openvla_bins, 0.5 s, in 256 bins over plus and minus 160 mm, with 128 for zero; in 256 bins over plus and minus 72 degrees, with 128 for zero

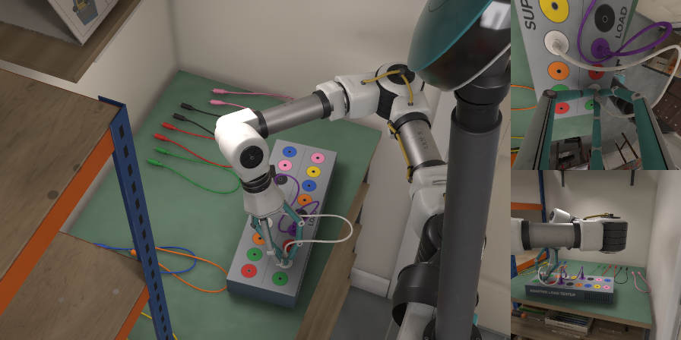R 62 184 1637, 28 77 57, 71 23 -66, 7, tips 0 -10 197, 7 7 197, -8 7 197. Base. Camera 1486, -1 -61 -79

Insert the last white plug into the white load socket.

128 126 125 129 127 129 0 128 119 132 142 137 135 114 137 135 128 128 128
